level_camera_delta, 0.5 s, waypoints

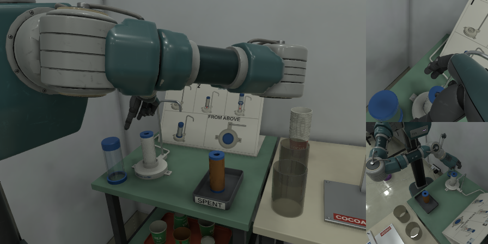R -180 294 794, -46 89 3, 14 4 99, 82, tips 15 -2 125, 24 95 125, 7 95 125, -10 40 66, -21 39 59. Camera 499, -3 37 93, 100 7 0

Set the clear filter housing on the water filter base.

R434510498496440456501t499500500i500500500m500500500r500500500l500500500
